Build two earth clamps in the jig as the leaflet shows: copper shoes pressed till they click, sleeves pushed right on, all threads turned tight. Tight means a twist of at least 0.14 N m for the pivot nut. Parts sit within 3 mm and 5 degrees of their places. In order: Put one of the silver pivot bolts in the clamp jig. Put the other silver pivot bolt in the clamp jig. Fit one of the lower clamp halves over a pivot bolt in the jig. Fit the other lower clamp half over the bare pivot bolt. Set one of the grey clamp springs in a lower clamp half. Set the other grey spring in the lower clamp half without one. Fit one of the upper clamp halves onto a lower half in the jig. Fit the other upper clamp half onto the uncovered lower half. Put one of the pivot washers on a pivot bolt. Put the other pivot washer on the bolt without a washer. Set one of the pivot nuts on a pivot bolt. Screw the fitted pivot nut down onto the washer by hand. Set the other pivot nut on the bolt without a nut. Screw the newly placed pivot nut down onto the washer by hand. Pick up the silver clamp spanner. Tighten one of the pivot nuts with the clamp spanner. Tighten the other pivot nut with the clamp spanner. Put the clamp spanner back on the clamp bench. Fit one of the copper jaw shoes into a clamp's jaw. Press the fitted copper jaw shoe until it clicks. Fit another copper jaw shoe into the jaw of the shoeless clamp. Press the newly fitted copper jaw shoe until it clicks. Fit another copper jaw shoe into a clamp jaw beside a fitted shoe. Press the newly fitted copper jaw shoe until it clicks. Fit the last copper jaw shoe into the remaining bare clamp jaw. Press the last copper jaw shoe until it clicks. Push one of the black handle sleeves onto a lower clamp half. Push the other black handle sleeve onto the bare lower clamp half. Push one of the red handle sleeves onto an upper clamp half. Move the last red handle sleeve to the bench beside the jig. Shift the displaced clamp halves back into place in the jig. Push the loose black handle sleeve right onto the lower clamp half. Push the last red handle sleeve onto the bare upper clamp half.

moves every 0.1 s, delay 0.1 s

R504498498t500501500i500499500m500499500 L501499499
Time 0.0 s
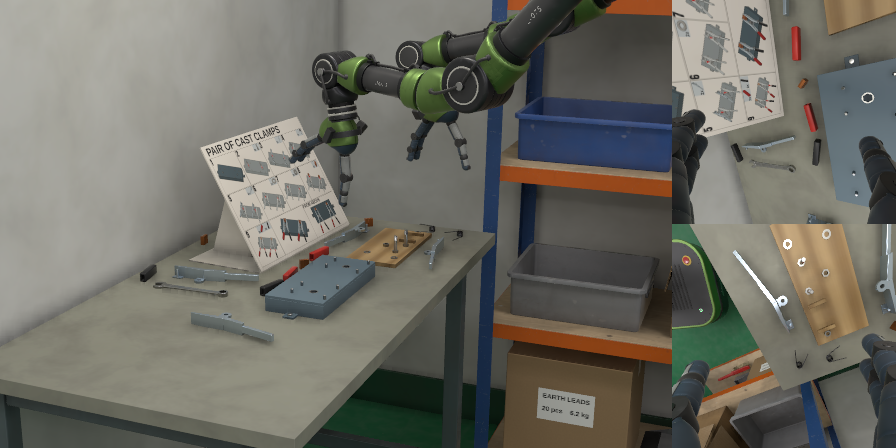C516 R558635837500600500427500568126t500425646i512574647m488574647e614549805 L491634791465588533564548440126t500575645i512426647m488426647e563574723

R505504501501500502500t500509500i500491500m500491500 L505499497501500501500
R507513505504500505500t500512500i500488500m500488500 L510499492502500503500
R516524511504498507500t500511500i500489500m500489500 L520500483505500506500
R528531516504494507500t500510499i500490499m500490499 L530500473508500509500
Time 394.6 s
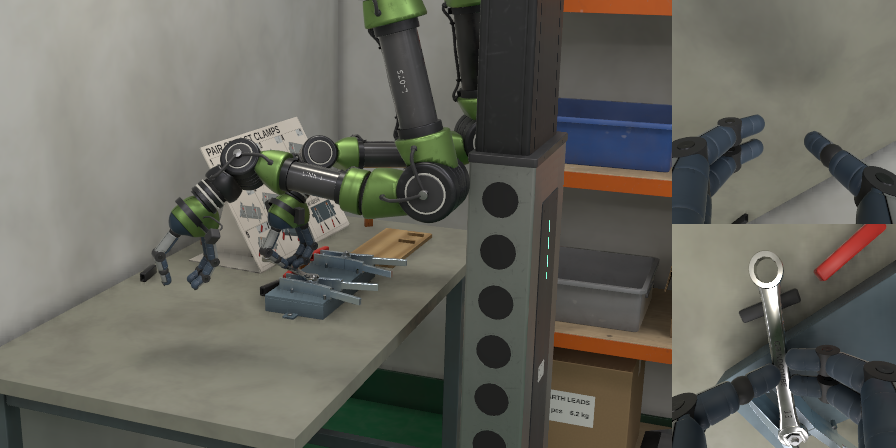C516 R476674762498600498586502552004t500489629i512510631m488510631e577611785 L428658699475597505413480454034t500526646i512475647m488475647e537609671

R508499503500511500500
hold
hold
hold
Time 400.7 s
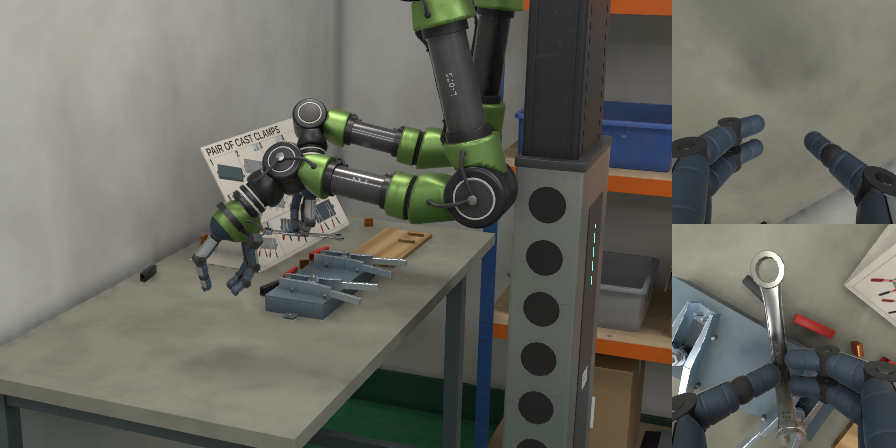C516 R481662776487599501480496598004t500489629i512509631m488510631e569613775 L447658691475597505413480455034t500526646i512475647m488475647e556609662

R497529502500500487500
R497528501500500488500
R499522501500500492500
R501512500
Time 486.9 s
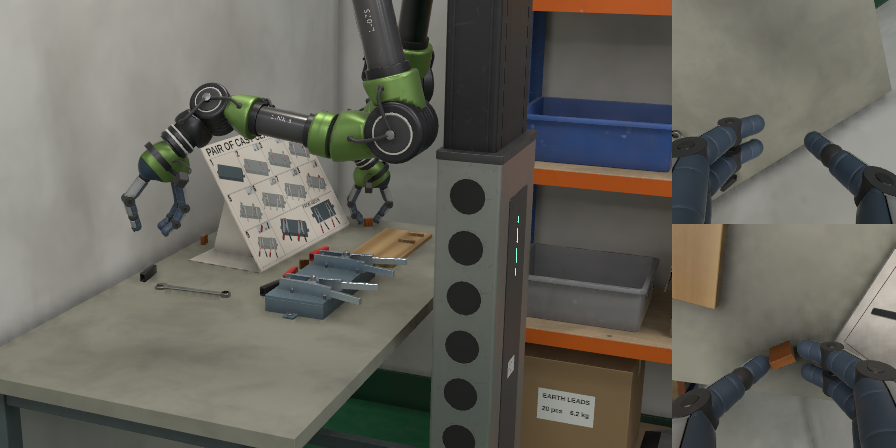C516 R521684889495598519400494504022t500480646i512519647m488521647e536588808 L415634705475597505413480455034t500526646i512475647m488475647e524586676

Rt500505500i500495500
Rt500505500i500495500m500495500
Rt500501500i500499500m500494500
Rm500494500
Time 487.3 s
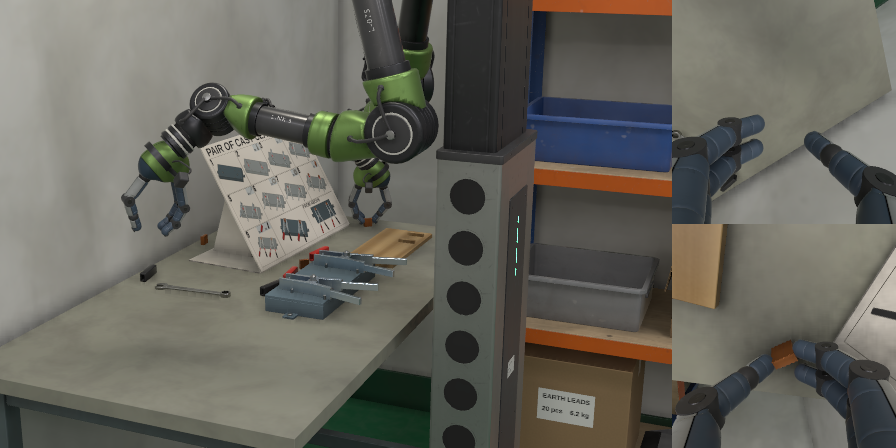C516 R521684889495598519400494504014t500484646i512516647m488514647e536588808 L415634705475597505413480455034t500526646i512475647m488475647e524586676

Rt500500499i500500499m500494499
Rm500494499
Rm500495500
Rm500496500
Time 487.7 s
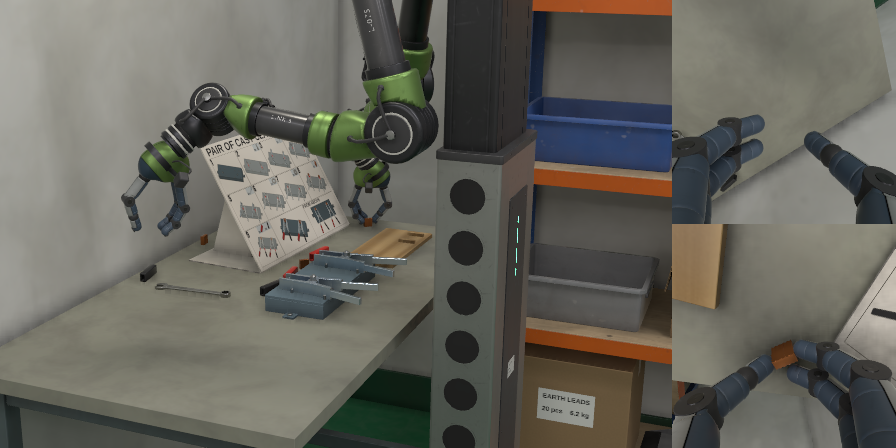C516 R521684889495598519400494504012t500483645i512517647m488508646e536588808 L415634705475597505413480455034t500526646i512475647m488475647e524586676

Rt500502500i500498500m500500499
Rt500507497i500495498m500497498
Rt500511496i500491497m500494497
Rt500512495i500489496m500493497
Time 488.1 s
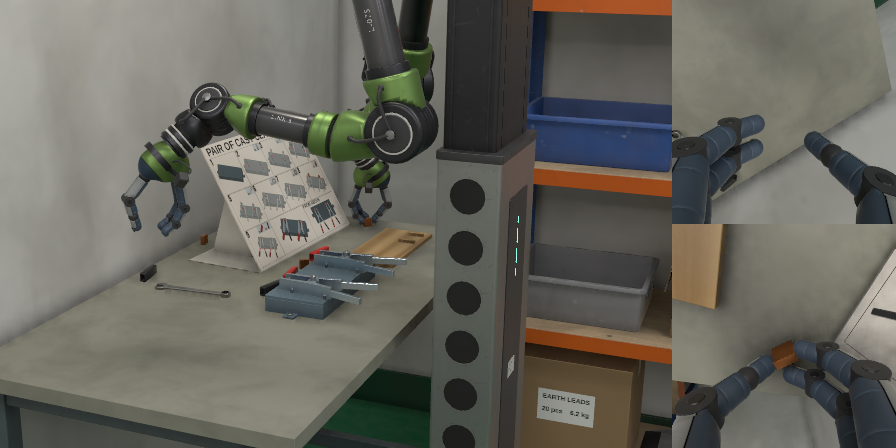C516 R521684889495598519400494504007t500486644i512517647m488504645e536588808 L415634705475597505413480455034t500526646i512475647m488475647e524586676

R500496499t500510496i500488496
R500492499
R501487499t500508497i500486495
R501483499
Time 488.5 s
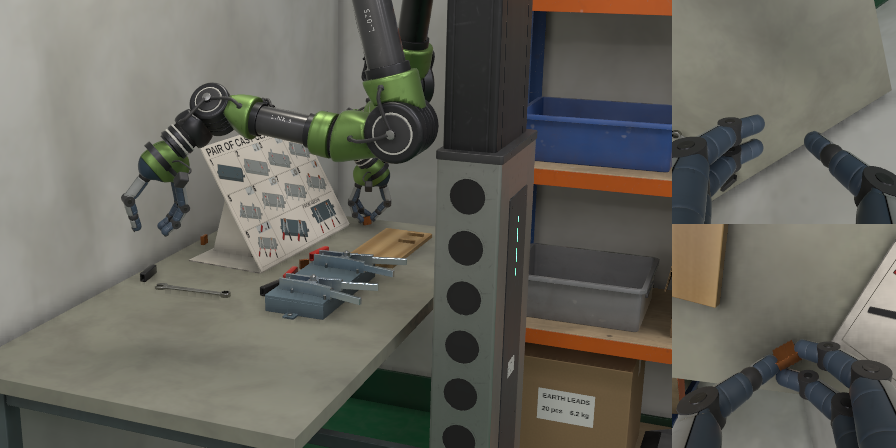C516 R521681889495598519400494504004t500488644i512517647m488500643e536588807 L415634705475597505413480455034t500526646i512475647m488475647e524586676

R501482499
R501484499
R501489499
R501494499
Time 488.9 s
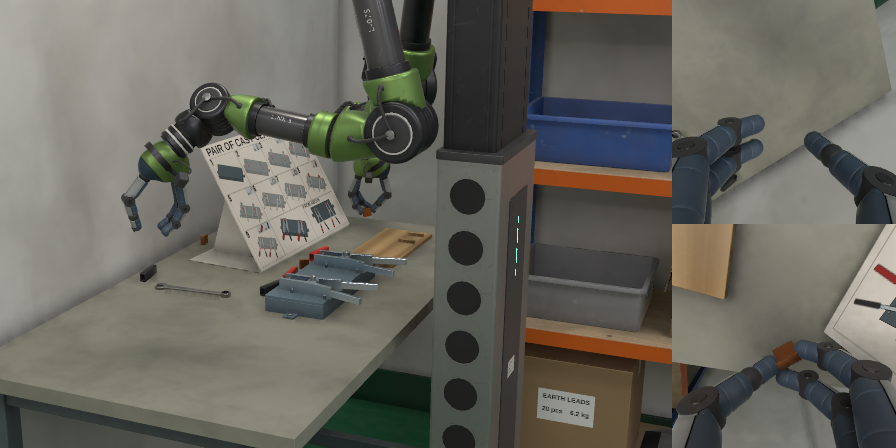C516 R521676889495598519400494504004t500488644i512517647m488500643e537589805 L415634705475597505413480455034t500526646i512475647m488475647e524586676

hold
hold
hold
R498490491499494499500
R495481481498487497500
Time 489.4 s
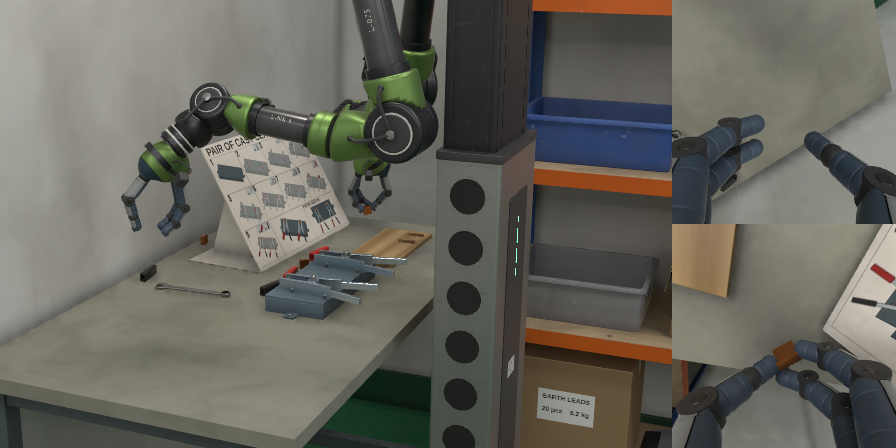C516 R521676889495598519400494502004t500488644i512517647m488500643e537589804 L415634705475597505413480455034t500526646i512475647m488475647e524586676

R490474464497476495500
R486474450496467493500
R483481439495459493500
R482489435494456493500
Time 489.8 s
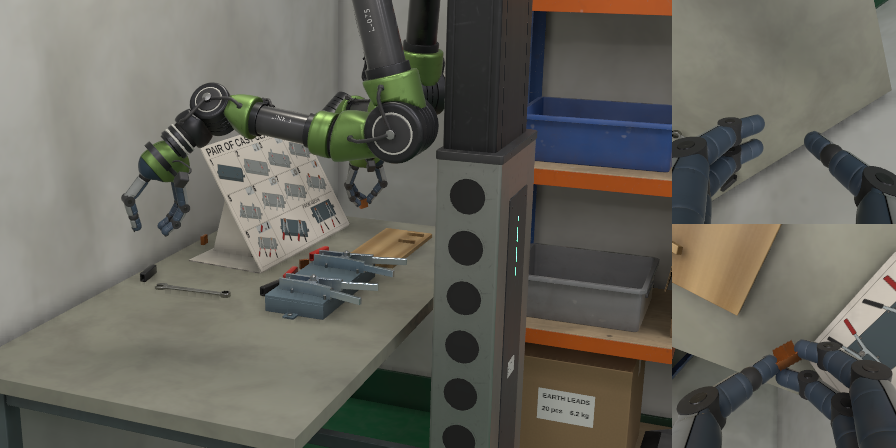C516 R516668874496599513405500469004t500488644i512517647m488499643e543590789 L415634705475597505413480455034t500526646i512475647m488475647e524586676

R482496434493454494500
R482499435493454496500
R482500435493454497500
R482500435493454498500t500507498i500485494
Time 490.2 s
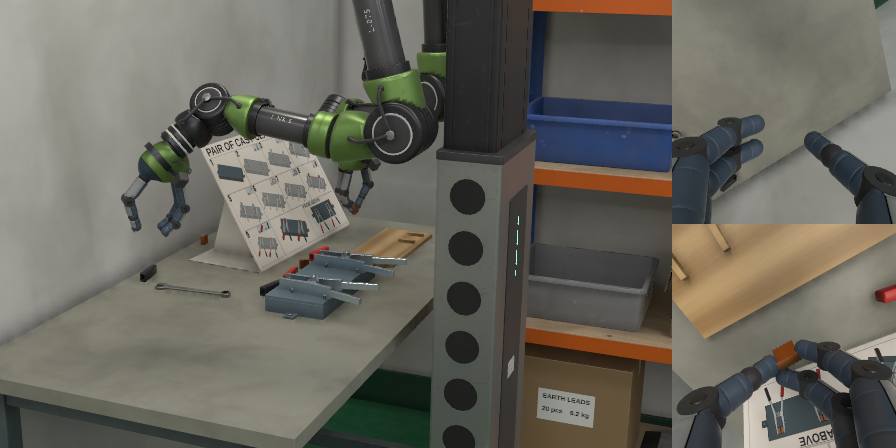C516 R509667849499600502440501420004t500488644i512517647m488499643e556589775 L415634705475597505413480455034t500526646i512475647m488475647e524586676

R482499434492454499500
R482499434492453501500
R482499434491453502500
R481500434491454503500
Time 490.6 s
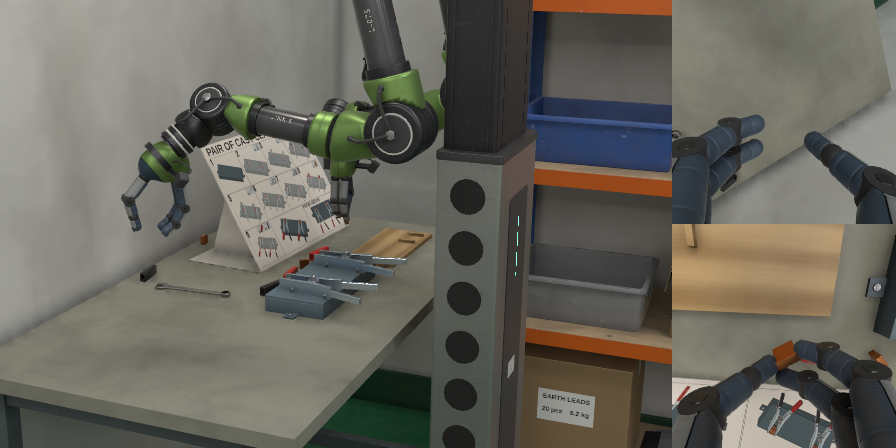C516 R503666829500600494484494401004t500487645i512517646m488499643e570585772 L415634705475597505413480455034t500526646i512475647m488475647e524586676

R481500434491454504500
R481501434491454505500
R481500434491455506500
R481501436491457506500
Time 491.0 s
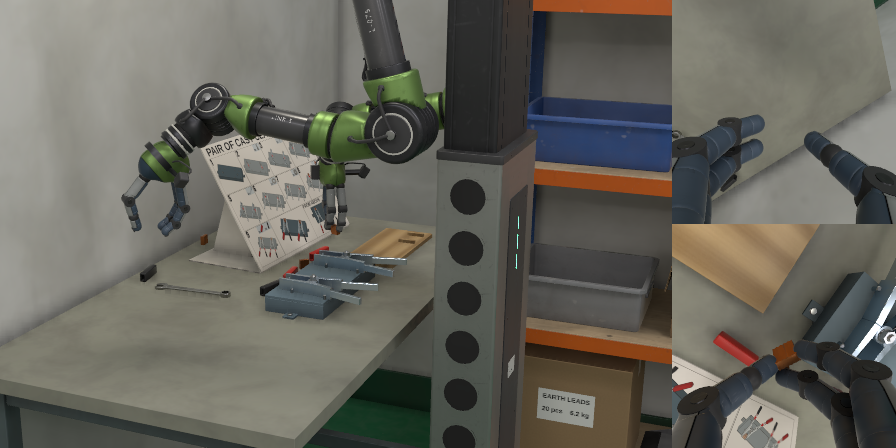C516 R495666804502599485543485411004t500487645i512517646m488499643e581583778 L415634705475597505413480455034t500526646i512475647m488475647e524586676

R484501445492463506500
R488502457493472505500
R492506473495483504500
R496510486
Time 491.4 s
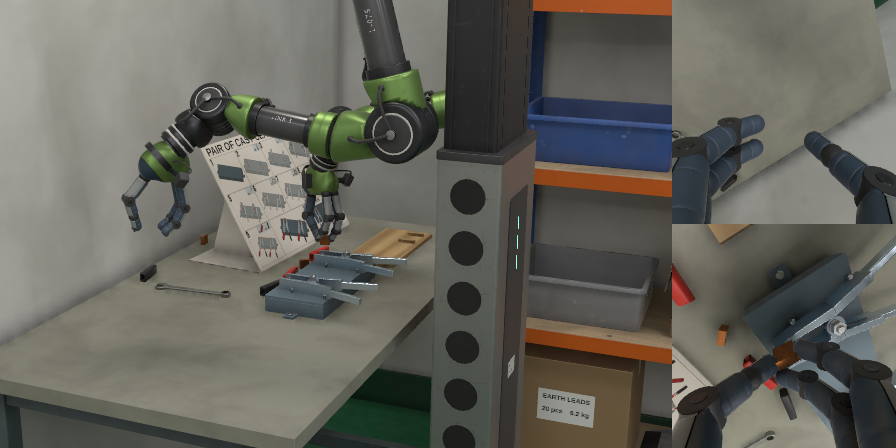C516 R491667791503598479570483430004t500487645i512517646m488499643e583582785 L415634705475597505413480455034t500526646i512475647m488475647e524586676

R498509495
hold
hold
hold
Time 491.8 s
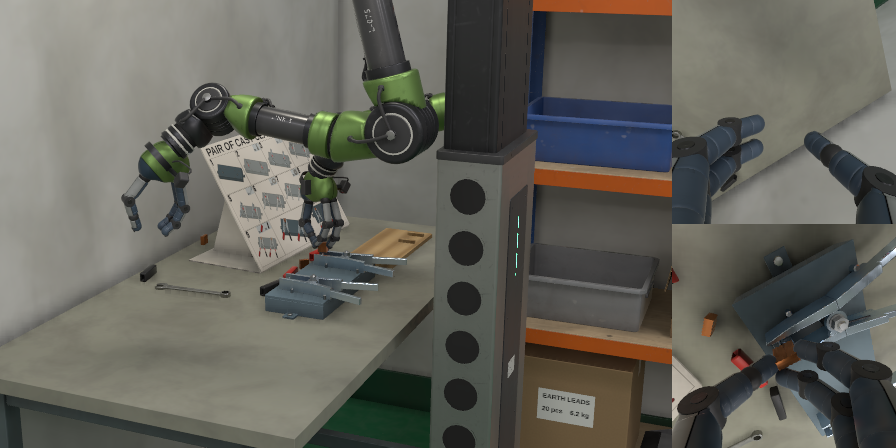C516 R490669790502598478570483431004t500487645i512517646m488499643e582582785 L415634705475597505413480455034t500526646i512475647m488475647e524586676

hold
hold
R500500500
hold
R500500501
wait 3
R502501500500499502500
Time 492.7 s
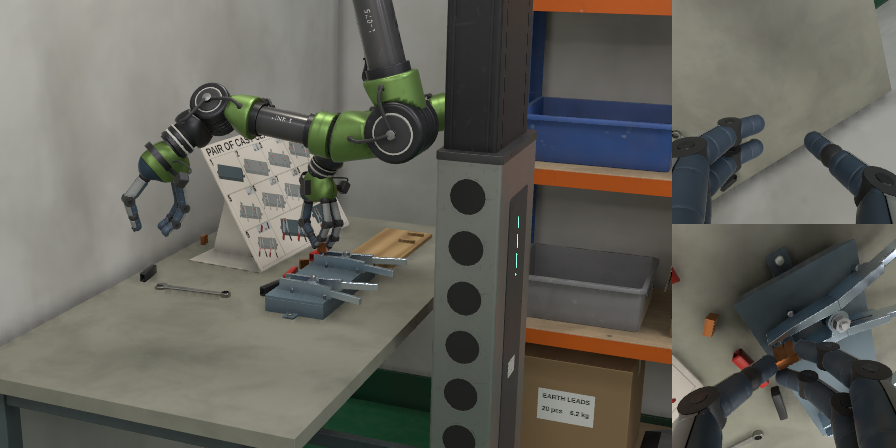C516 R490669790502598478570483431004t500487645i512517646m488499643e582582785 L415634705475597505413480455034t500526646i512475647m488475647e524586676

R503502500500499505500
R503503500
hold
R501502500
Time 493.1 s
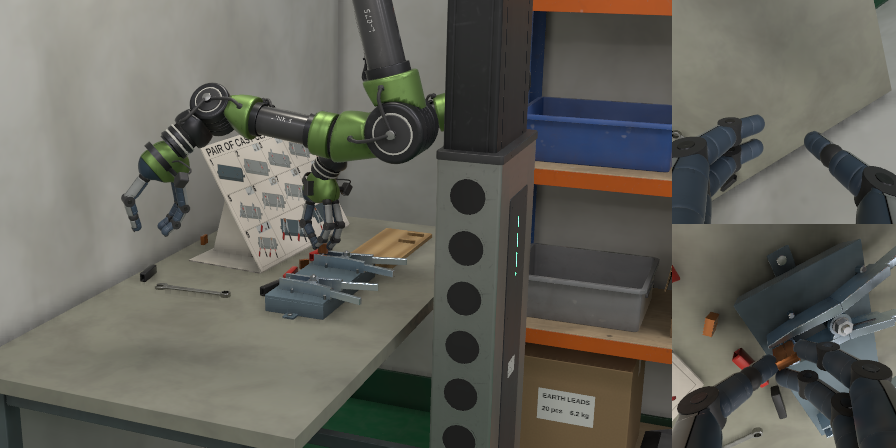C516 R491670790498598478572486432004t500487645i512517646m488499643e584582785 L415634705475597505413480455034t500526646i512475647m488475647e524586676

R501502500
R500503500
R500503500
hold
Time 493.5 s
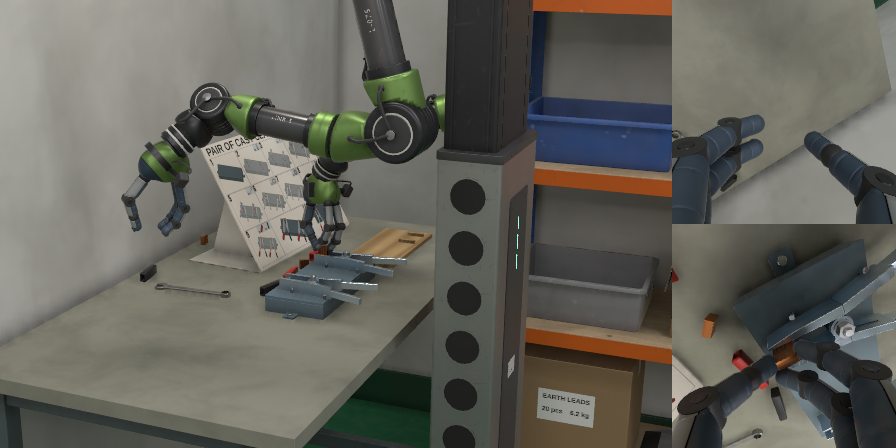C516 R491671790498598478571486432004t500487645i512517646m488499643e584582785 L415634705475597505413480455034t500526646i512475647m488475647e524586676

hold
hold
Rt500506498i500488496m500499500
Rt500502500i500496499
Rt500499500i500501500m500501500
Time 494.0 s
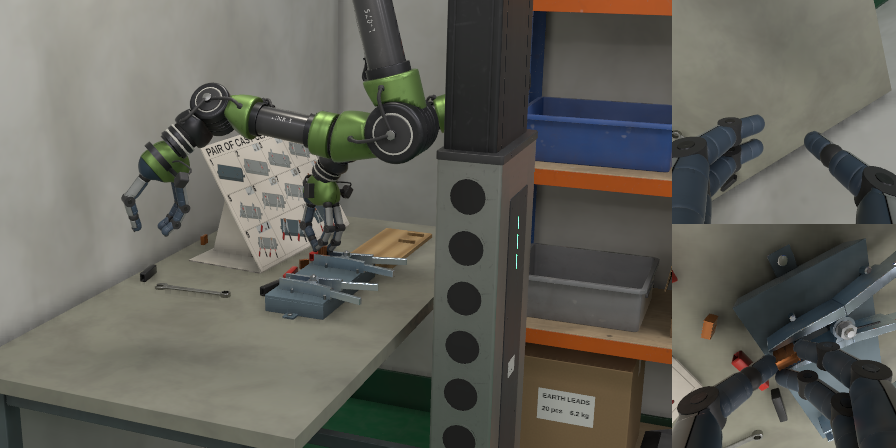C516 R491671790498598478571486432004t500486645i512517647m488499643e584582785 L415634705475597505413480455034t500526646i512475647m488475647e524586676

Rt500498500i500502500m500503500
Rt500497499i500503499m500505500
Rt500496500i500504500m500505501
Rt500490500i500509500m500519503
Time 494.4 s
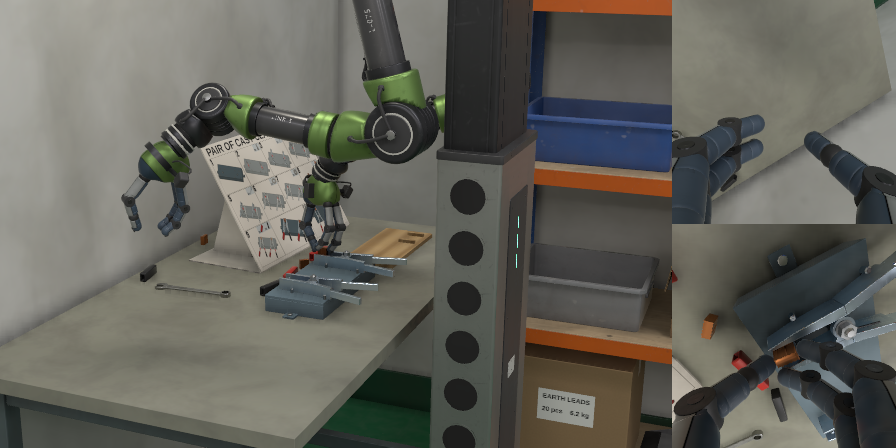C516 R491671790498598478572486432013t500482645i512521646m488504643e584582785 L415634705475597505413480455034t500526646i512475647m488475647e524586676

Rt500492501i500506500m500519503
Ri500502500m500516502
Rm500509501
R500499500
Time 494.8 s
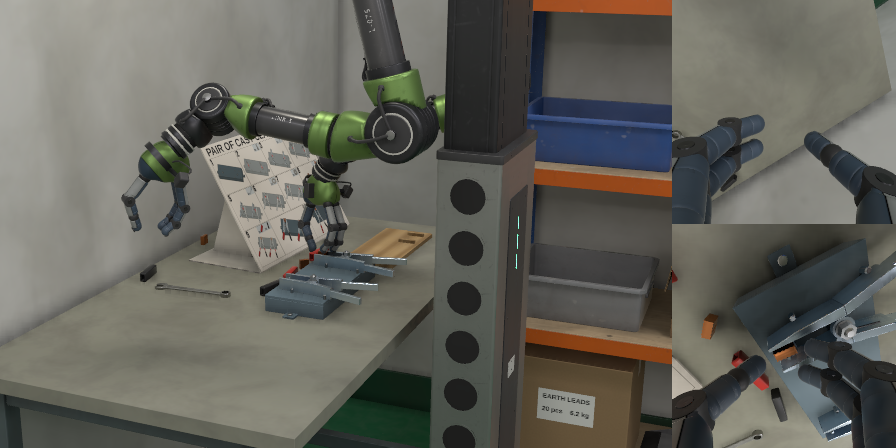C516 R491671790498598478572486432031t500475646i512525647m488522646e584582785 L415634705475597505413480455034t500526646i512475647m488475647e524586676

R500493500500501500500i500499500
R501487500501504499500
R502487499502514497500m500501501
R502492499504526494500
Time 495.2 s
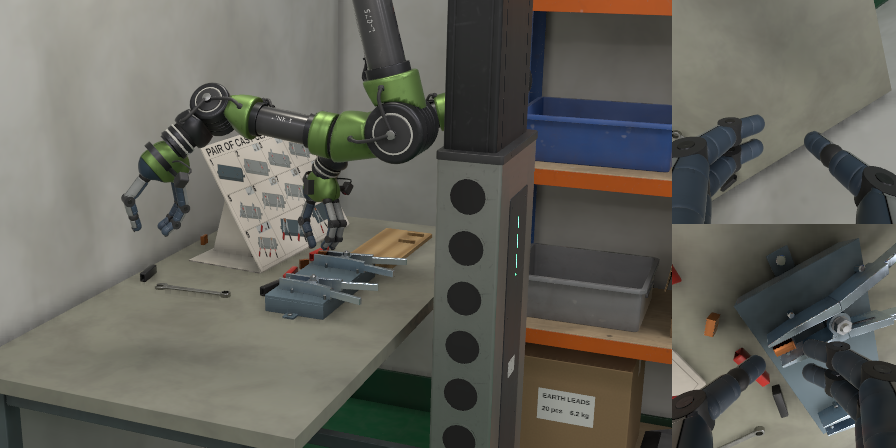C516 R491668790499598479568486428031t500475646i512524647m488523646e585581786 L415634705475597505413480455034t500526646i512475647m488475647e524586676

R501496500506539493500
R501498501508548492500
R501499501509553493500
R502499500510555494500
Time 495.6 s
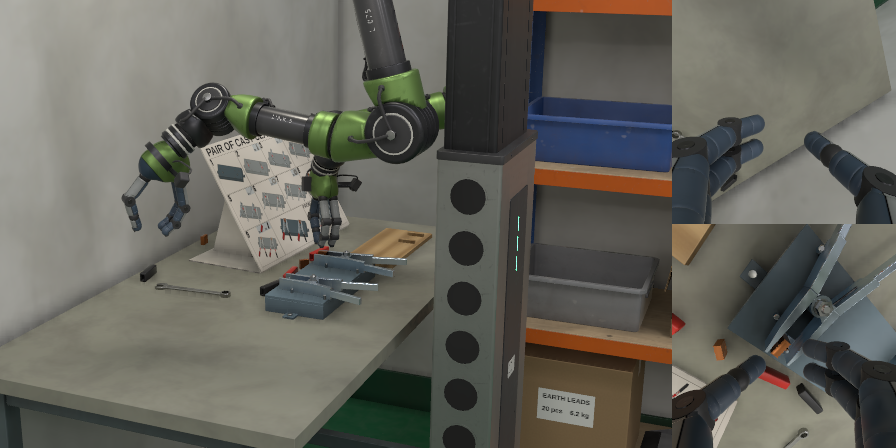C516 R492667791498599489514489402031t500475646i512524647m488524647e578584792 L415634705475597505413480455034t500526646i512475647m488475647e524586676

R502500499510553495500
R502500499509549496500
R502501499506537497500
R502502500504525498500
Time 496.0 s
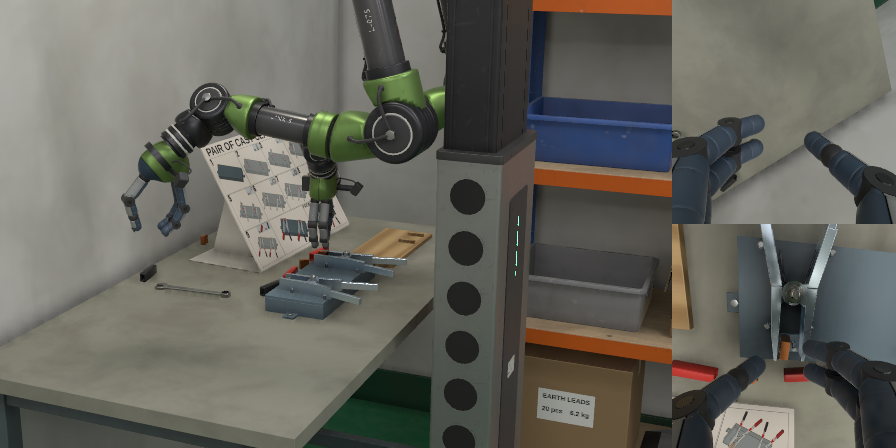C516 R492668791499600499462499408031t500475646i512524647m488524647e568587793 L415634705475597505413480455034t500526646i512475647m488475647e524586676

R501502500502513499500
hold
hold
hold
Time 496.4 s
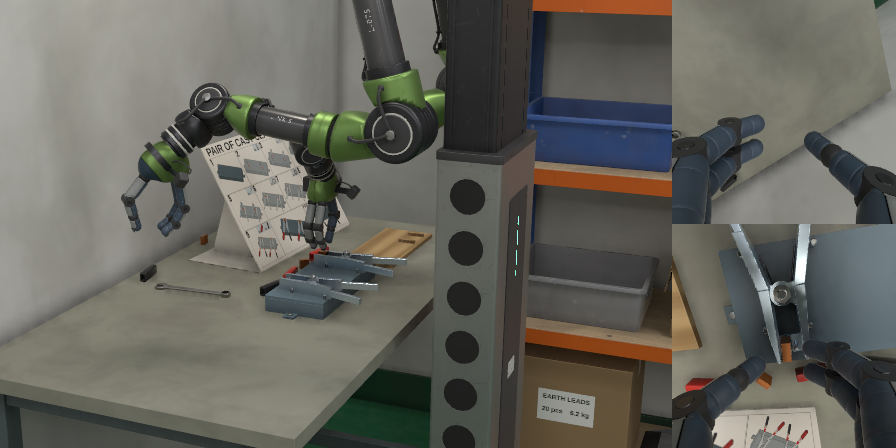C516 R493668791500600500455500411031t500475646i512524647m488524647e566588792 L415634705475597505413480455034t500526646i512475647m488475647e524586676

R502500502
R503501505499500500500
R505503509
R506504512499500500500
R506504511499500500500
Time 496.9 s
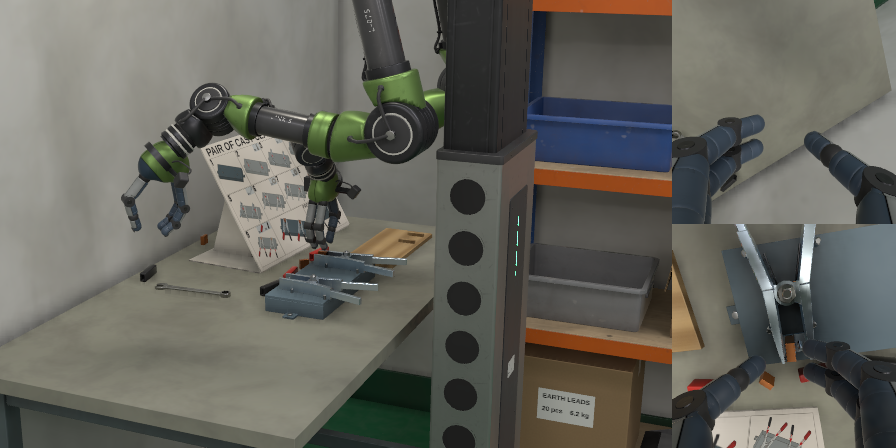C516 R494669793500600499455499411031t500475646i512524647m488524647e567588791 L415634705475597505413480455034t500526646i512475647m488475647e524586676

R505503509
R503503505
R502504502
R501504500
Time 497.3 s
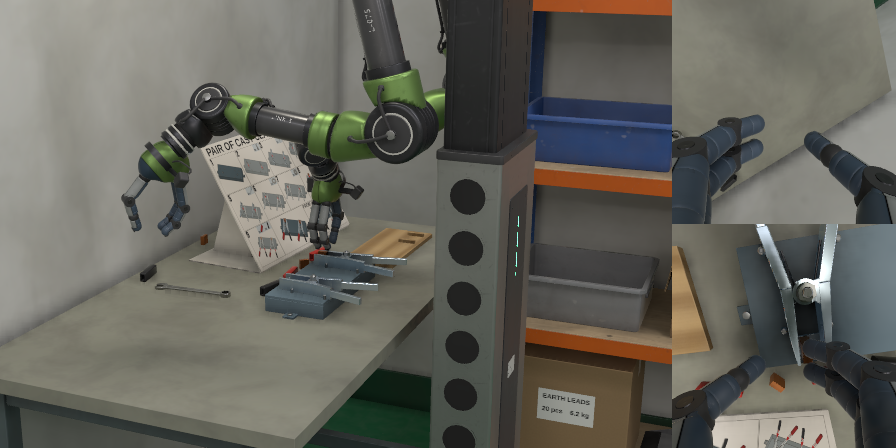C516 R495670796500600498455498411031t500475646i512524647m488524647e568587790 L415634705475597505413480455034t500526646i512475647m488475647e524586676

R500503500
R500502500500497500500
R500502501500495500500
R499502501500493500500m500501500
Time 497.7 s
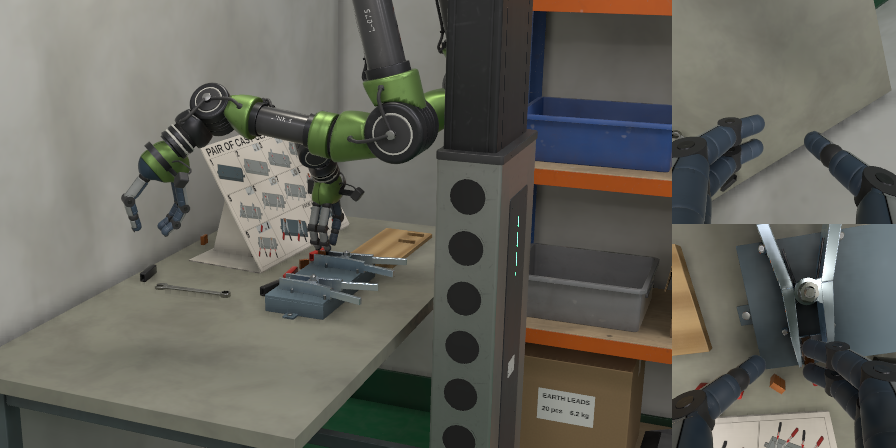C516 R495671796500600498456498410031t500475646i512524646m488523647e568587790 L415634705475597505413480455034t500526646i512475647m488475647e524586676

R499502501500493500500
R500503501500494500500
R500504500
R501506500501499500500m500502501
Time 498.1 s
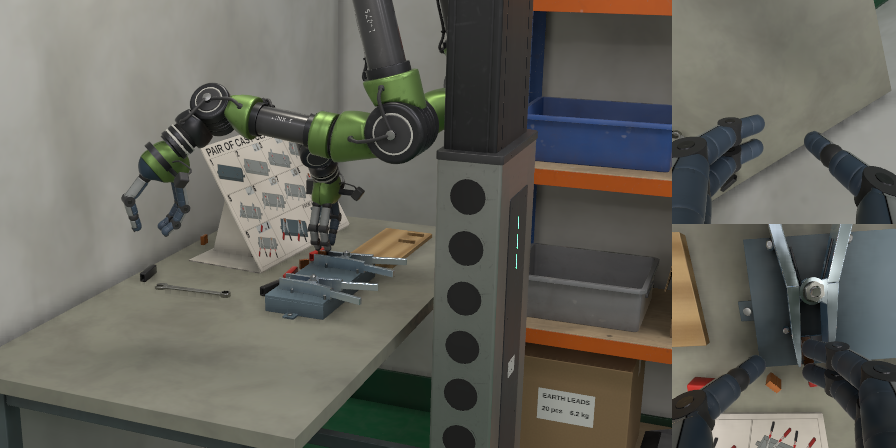C516 R494671796500600498463498407031t500475646i512524646m488523646e569587791 L415634705475597505413480455034t500526646i512475647m488475647e524586676

R501508500i500501501
R501510500501501499500m500503501
R502511501i500502502m500504502
R501512501501501499500
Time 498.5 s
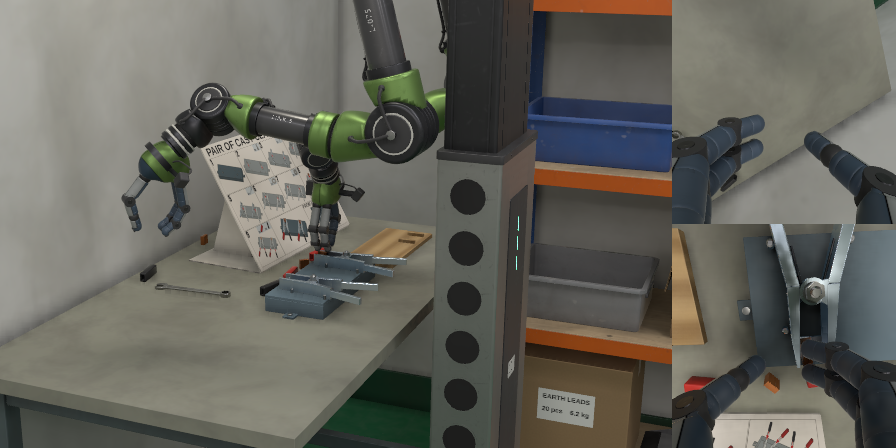C516 R494672795499600498463498407029t500475646i512522645m488522645e569587791 L416634705475597505413480454034t500526646i512475647m488475647e524586676

R502513502i500503503m500505503
R502514502i500504503m500506503
R502514502i500505504
Ri500506504m500508504
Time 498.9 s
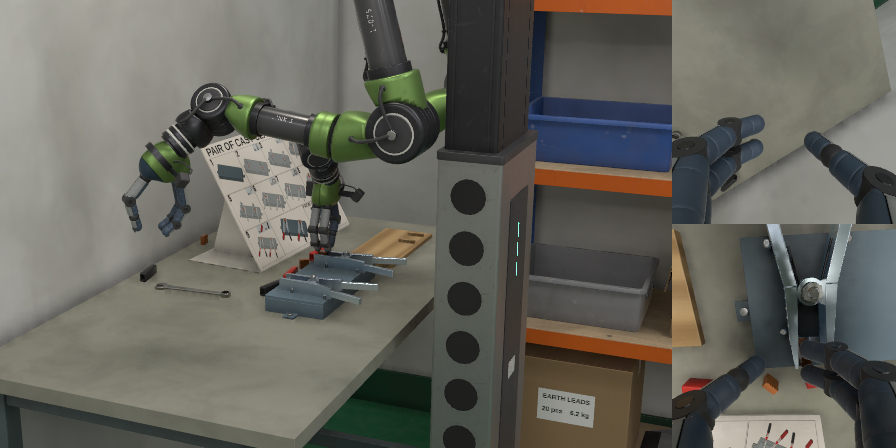C516 R494672795499600497463496407028t500475646i512521645m488521645e569587790 L416634704474597506413480454034t500526646i512475647m488475647e524586676

hold
Ri500507504m500509504
Ri500508505m500510505
Rm500511505
Ri500509505
R502513502i500510505m500512505
R502511502i500510505m500512505
R502506502i500511505m500513505
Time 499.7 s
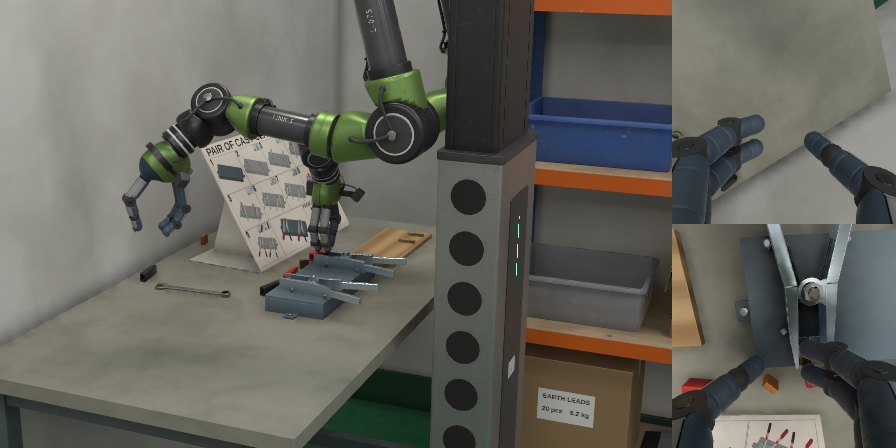C516 R494671795499600497463496407030t500475646i512522646m488522646e569587790 L416634705474597505413480454034t500526646i512475647m488475647e524586676

R502501502m500513504
R501497500502501499500m500513503
R500495498502502499500i500509503
R499493494501503499500
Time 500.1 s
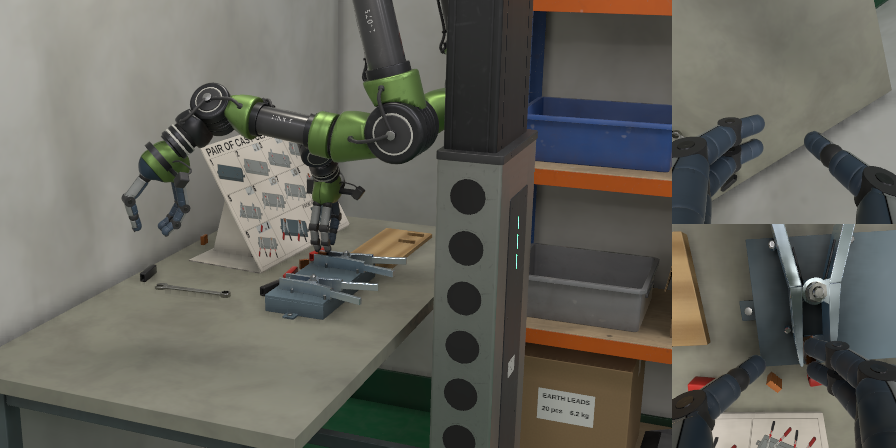C516 R495670796499600498462498408038t500475646i512529650m488532650e569587791 L415634705475597505413480455034t500526646i512475647m488475647e524586676

R497492489501505499500i500502500m500496499
R496494486500506500500i500494497m500491497
R495496487500506500500i500493496m500491497
R497498491500504500500i500494497m500494498
